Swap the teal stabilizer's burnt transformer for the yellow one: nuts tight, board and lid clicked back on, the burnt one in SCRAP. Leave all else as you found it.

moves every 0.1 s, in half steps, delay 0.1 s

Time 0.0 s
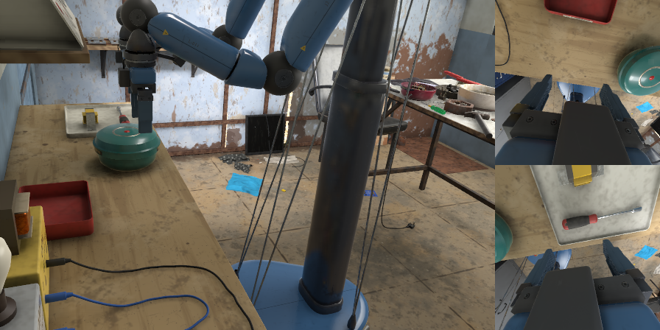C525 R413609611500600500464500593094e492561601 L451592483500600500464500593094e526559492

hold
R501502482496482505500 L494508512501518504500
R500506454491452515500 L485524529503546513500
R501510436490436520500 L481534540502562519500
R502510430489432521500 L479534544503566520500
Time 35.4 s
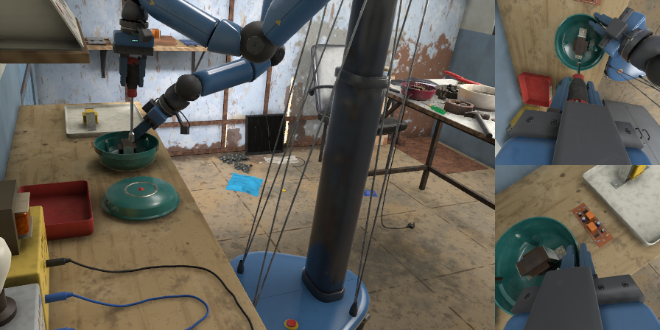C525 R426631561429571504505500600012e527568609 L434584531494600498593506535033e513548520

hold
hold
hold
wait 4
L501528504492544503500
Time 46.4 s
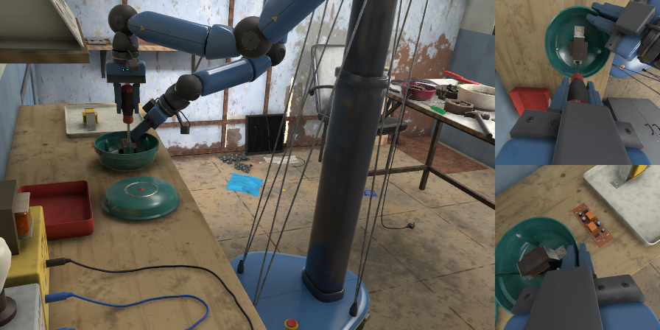C525 R426631561429571503505501600011e527568609 L431602530501600500594499535033e510545519

L499500498498382501500
L499500498498382501500
L499500498498384501500
L500498500498384501500
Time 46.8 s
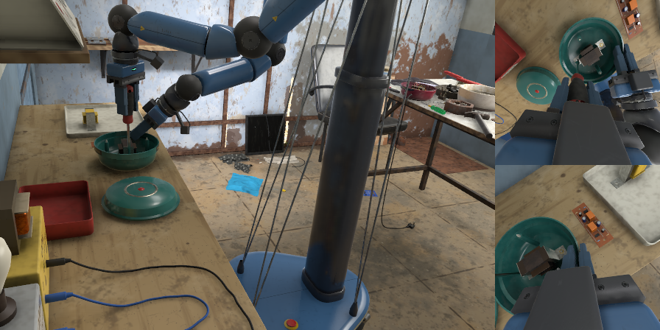C525 R426631561429571503505502600011e527568609 L431602530501600501531499595033e510545519

L500500500498384501500
L500500500498384501500
L499498498498384501500
L499498498498382501500
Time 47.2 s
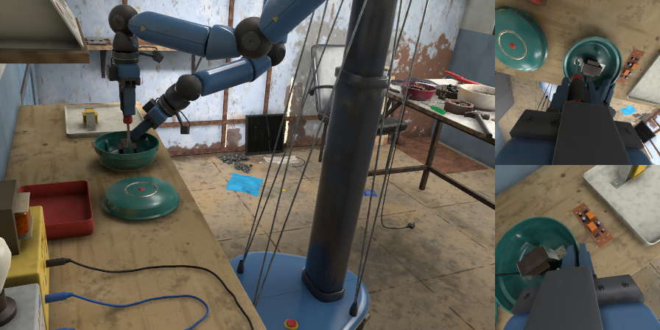C525 R426631561429571503505502600011e527568609 L431602530500600501446500584033e510545519

L500498500498382501500
L500498500498384501500
L500500500500384500500
L500500500500382500500
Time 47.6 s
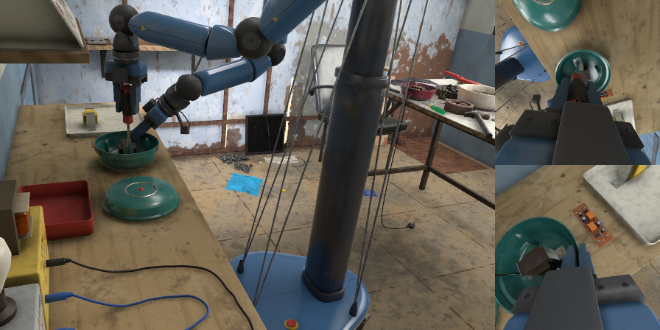C525 R426631561429571503505502600011e527568609 L431602530500600500400500510033e510546519

L500500500500382500500
L500498500500384500500
L500498500500384500500
L500498500500392500510
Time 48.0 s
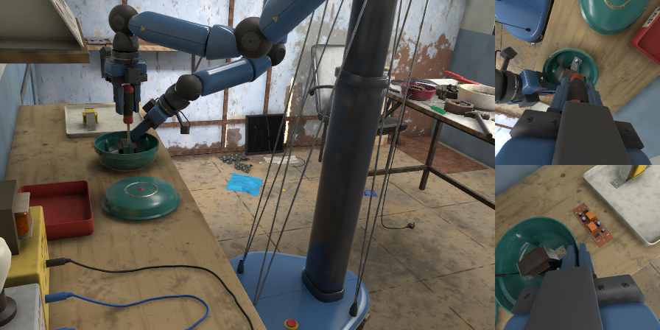C525 R426631561429571503505501600011e527568609 L431602529500600500430500428033e510545519

L500498500500432500507
hold
hold
L501500502500500500500
